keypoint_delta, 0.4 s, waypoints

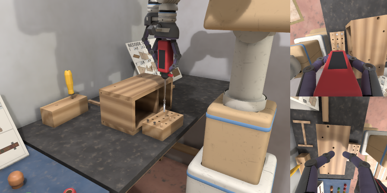R 38 152 934, 0 100 0, 84 0 -55, 20, tips 0 -18 146, 0 18 147. L 68 181 772, -2 100 -1, -76 -1 65, 34, tips 0 24 145, 0 -27 146. Base. Camera 430, 0 36 93, 100 0 0

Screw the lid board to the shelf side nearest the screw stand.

R501502502488501507511501492t500488500i500512500 L496493501512500491489499510t500456471i500561451 B500500500
